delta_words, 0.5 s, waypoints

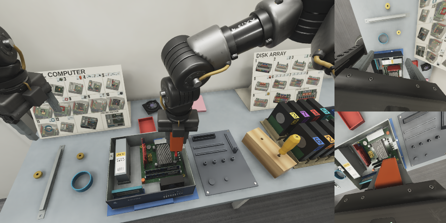R 30 452 297, 0 100 0, 100 0 1, 42. L -330 342 283, 0 100 0, 18 0 98, 87. Base. Head -3 47. Camera 648, 0 73 68, 100 0 0

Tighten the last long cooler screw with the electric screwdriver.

R up 1 ccw 6 close 10 L right 0 B500500500 E501500
